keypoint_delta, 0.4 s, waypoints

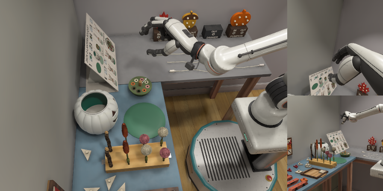R 35 597 695, -73 60 31, -28 -68 68, 56, tips 21 28 177, 34 105 178, 9 105 178, -14 57 94, -30 55 85. Base. Camera 1057, 2 81 59, 100 -3 0

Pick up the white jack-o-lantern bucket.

R408490481565539464500552439t500499500i500500500m500500500r500500500l500500500
